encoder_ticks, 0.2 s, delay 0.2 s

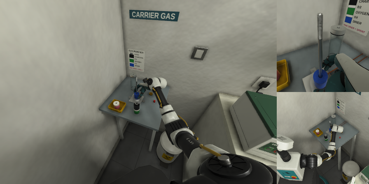R joints 35 22 76 48 -71 12, 625 -286 58, 4 56 -83, 100 -8 -1, 59, tips 14 10 124, 24 83 125, 6 83 125, -10 41 61, -22 40 55. Torso joints 360. Base. Head -25 40. Camera 83 -40 618, 67 -32 -67, -42 -91 1
2451,2294,2914,2593,1237,2181,59,14,10,124,24,83,125,6,83,125,-10,41,61,-22,40,55,360,0,0,2048,1765,2507

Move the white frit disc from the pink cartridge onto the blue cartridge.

2398,2398,3026,2688,1194,2211,59,15,10,124,24,83,125,6,84,125,-10,41,66,-21,39,60,360,0,0,2048,1767,2507
